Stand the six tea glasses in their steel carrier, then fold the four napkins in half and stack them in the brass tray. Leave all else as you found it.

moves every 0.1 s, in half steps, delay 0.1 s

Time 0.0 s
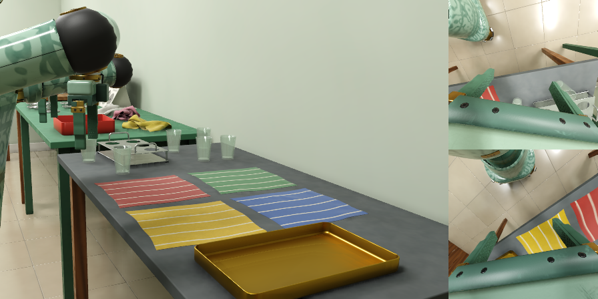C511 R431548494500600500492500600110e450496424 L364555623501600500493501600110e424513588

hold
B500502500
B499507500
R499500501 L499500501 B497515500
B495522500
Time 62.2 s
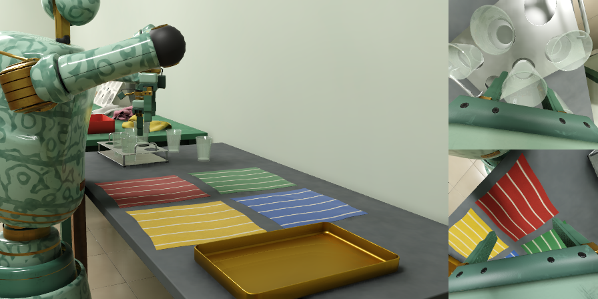C511 R448548593500600500493500600110e467496523 L425577698500600500519500598061e353518706

L499510499
L499510499
L499510499
L500510500
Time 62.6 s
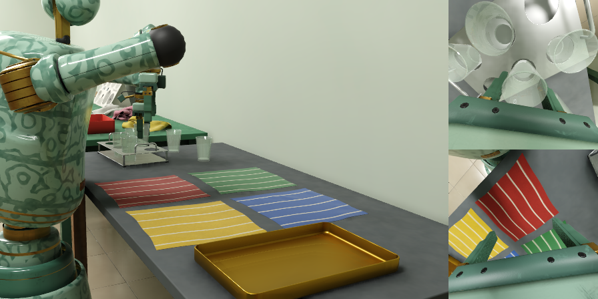C511 R448548593500600500493500600110e467496523 L425580698500600500519500598061e353518706

L500510500
L497510500
L497508500
L499508499
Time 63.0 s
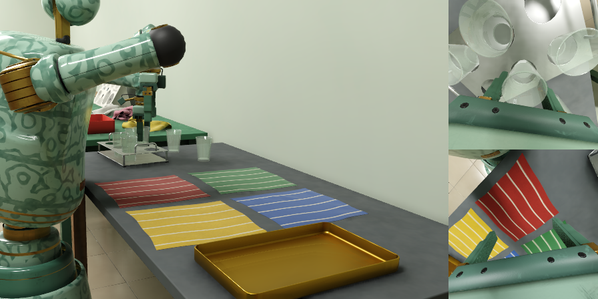C511 R448548593500600500493500600110e467496523 L425582698500600500519500598061e353519706

L500510500
L500510500
L500510500
L499510499
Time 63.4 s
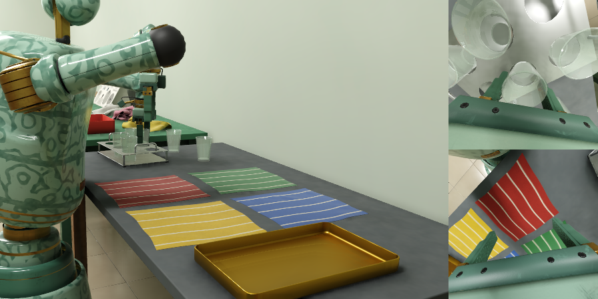C511 R448548593500600500493500600110e467496523 L425584699500600500519500598061e354519706

L499510499
L499510499
L500498500
hold
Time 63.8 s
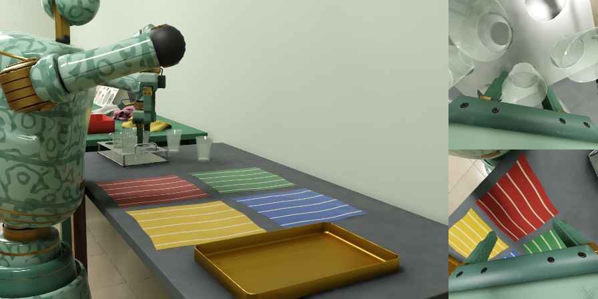C511 R448548593500600500493500600110e467496523 L425586698500600500519500598061e354519706

hold
L499498499500500500497
hold
hold
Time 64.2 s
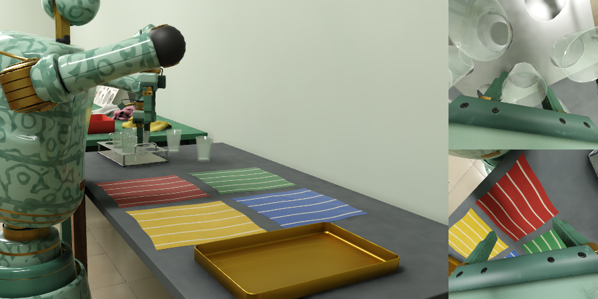C511 R448548593500600500493500600110e467496523 L425586698500600500519500598061e354519706

L500498500500500500528
hold
hold
hold
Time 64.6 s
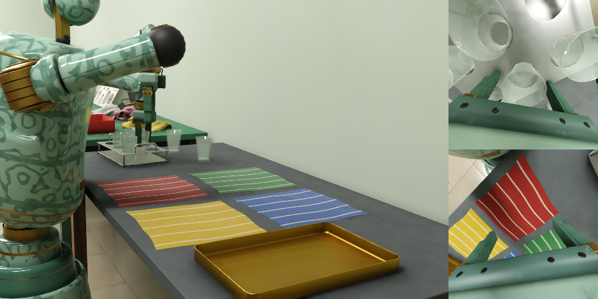C511 R448548593500600500493500600110e467496523 L425586698500600500519500598089e354519706

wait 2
L499480499
L500458500
L500434500
L501420501e496490499
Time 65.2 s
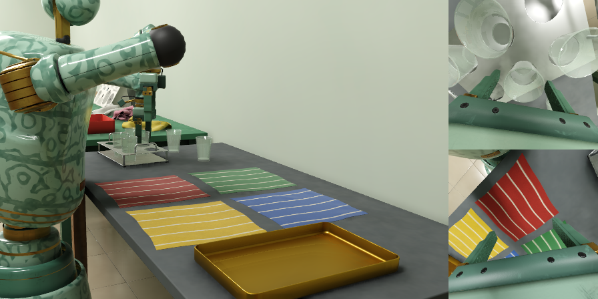C511 R448548593500600500493500600110e467496523 L426580699500600500519500598089e353517706

L510430510500506500500
L520450517499514499500
L519474515499524501500
L514488511499530501500
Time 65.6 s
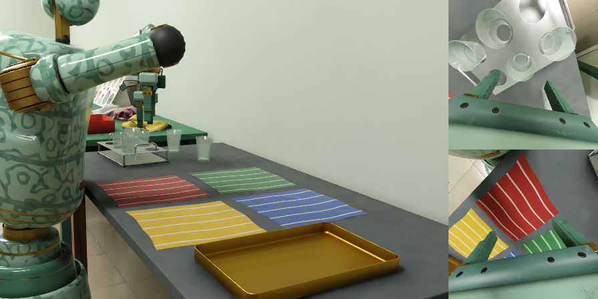C511 R448548593500600500493500600110e467496523 L428568700500600500524500597089e355516706

L513496510500532500500
L513498510500534500500
L514498511500534500500e514510506
L517498514500532500500e518516507
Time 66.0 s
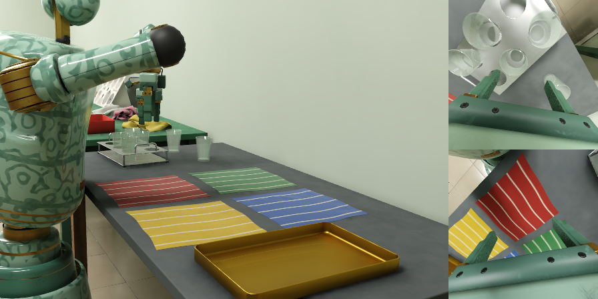C511 R448548593500600500493500600110e467496523 L431566703500600499546501589089e358516708

L519500515500532500500e518510507
L519500515501534499500
L517500517501534499500
L520498517500532500500
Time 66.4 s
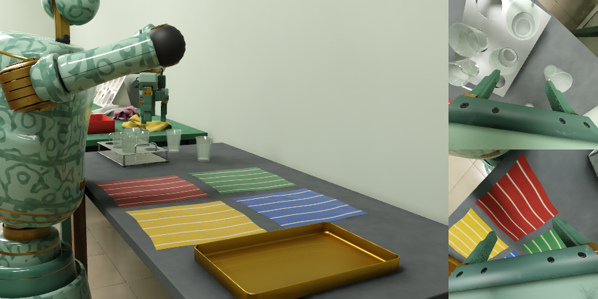C511 R448548593500600500493500600110e467496523 L434566706500600500567501575089e362518709

L520498517500532500500
L519500515500532500500
L519500515500532500500
L519500515500532500500
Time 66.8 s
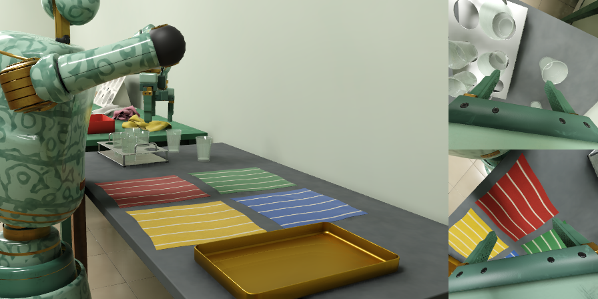C511 R448548593500600500493500600110e467496523 L439566710499600500583501556089e366519710

L519498515500534500500
L519498515500534500500
L519498515501532499500
L519500515501532499500
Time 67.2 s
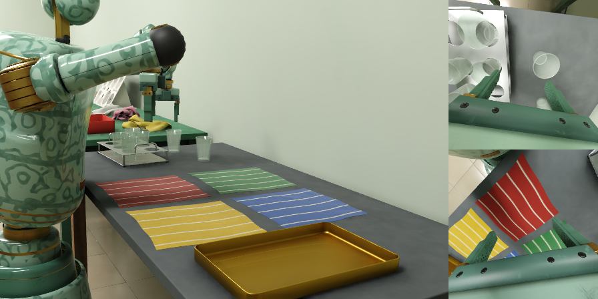C511 R448548593500600500493500600110e467496523 L443566713499600499594501534089e371519711

L517500514500532500500
L516498513499532499500
L513498510499534499500
L510500510500534500500
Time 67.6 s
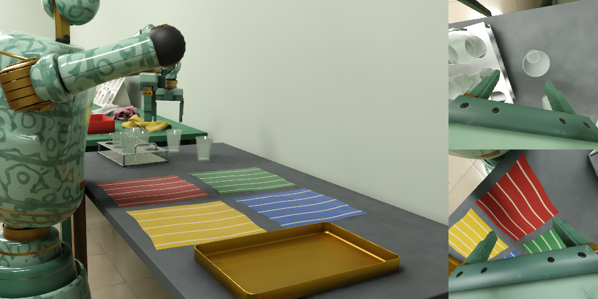C511 R448548593500600500493500600110e467496523 L447566716499600499599501510089e375519712

L509500508500532500500
L510502507501530499500
L516512513501522499500
L521524518500510500500
